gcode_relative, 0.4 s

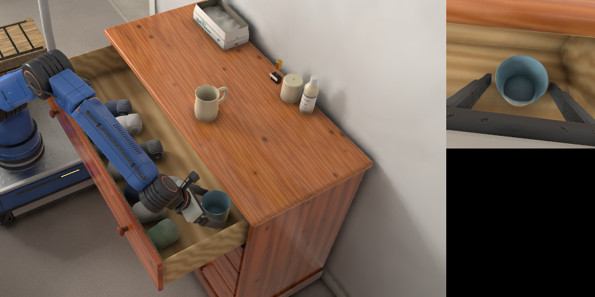R 1136 352 36, 4 69 -72, 100 -8 -2, 128. Camera 1911 -228 1427, -53 40 -75, 54 84 7

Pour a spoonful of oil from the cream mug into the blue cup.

G91 G1 X-7.9 Y-34.1 Z45.0 A1.8 B-0.8 C0.2 S128.0
